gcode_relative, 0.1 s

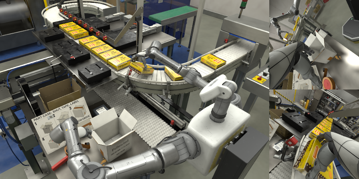R 848 -174 493, 4 14 -99, 99 15 6, 104, tips 8 -15 130, 26 126 125, 7 126 126, -12 122 126. L 568 501 360, 34 0 -94, 1 100 0, 104, tips 9 10 133, 25 -112 135, 6 -113 135, -11 -113 131. Base. Camera -224 735 1362, 61 -49 -62, -62 -78 1

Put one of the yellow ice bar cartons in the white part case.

T1 G91 G1 X-16.0 Y-9.8 Z7.7 A4.2 B0.1 C-1.8 S103.7
